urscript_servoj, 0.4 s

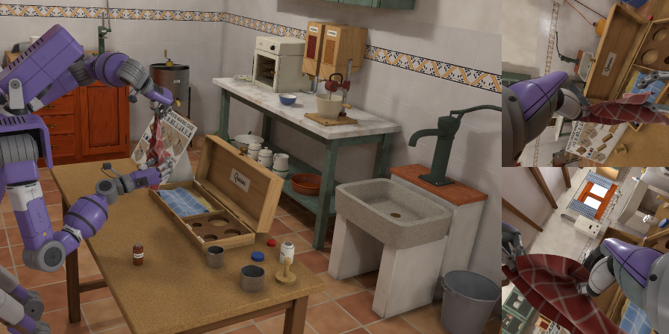R joints 31 15 -27 123 120 33 -22, 540 -77 238, 74 62 26, 62 -78 11, 29, tips 15 24 124, 21 68 125, 4 69 125, -13 69 121. L joints 148 2 -91 79 70 -103 44, 550 -25 386, 13 56 -82, -97 24 0, 0, tips 11 -43 124, 22 -49 125, 8 -52 128, -13 -47 122. Torso joints 412. Base. Camera -56 -1684 877, 48 80 -35, 87 -49 8
servoj([0.5376, 0.2690, -0.4676, 2.1443, 2.1015, 0.5742, -0.3808]) # right
rq_move(178) # right
set_thumb([0.015, 0.024, 0.124]) # right
set_index([0.021, 0.068, 0.125]) # right
set_middle([0.004, 0.069, 0.125]) # right
set_ring([-0.013, 0.069, 0.121]) # right
servoj([2.5783, 0.0386, -1.5880, 1.3750, 1.2237, -1.7910, 0.7623]) # left
rq_move(255) # left
set_thumb([0.011, -0.043, 0.124]) # left
set_index([0.022, -0.049, 0.125]) # left
set_middle([0.008, -0.052, 0.128]) # left
set_ring([-0.013, -0.047, 0.122]) # left
set_torso([0.412])
set_base([0.000, 0.000, 0.0000])

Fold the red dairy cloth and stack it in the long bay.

servoj([0.5364, 0.2695, -0.4674, 2.1453, 2.1014, 0.5738, -0.3805]) # right
rq_move(204) # right
set_thumb([0.015, 0.028, 0.124]) # right
set_index([0.021, 0.061, 0.126]) # right
set_middle([0.004, 0.063, 0.125]) # right
set_ring([-0.013, 0.063, 0.121]) # right
servoj([2.5785, 0.0384, -1.5881, 1.3749, 1.2237, -1.7916, 0.7631]) # left
set_thumb([0.020, -0.075, 0.108]) # left
set_index([0.019, -0.029, 0.115]) # left
set_middle([0.005, -0.037, 0.120]) # left
set_ring([-0.013, -0.046, 0.122]) # left
